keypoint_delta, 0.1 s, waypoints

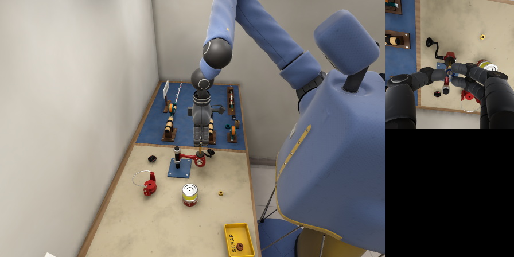R 34 609 708, 0 100 0, -2 0 -100, 9, tips 0 -18 159, 15 12 161, -15 14 161. Camera 781, 0 61 79, 100 0 0

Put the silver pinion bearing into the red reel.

R500515499500500491501500508t500505498i500498499m500495497
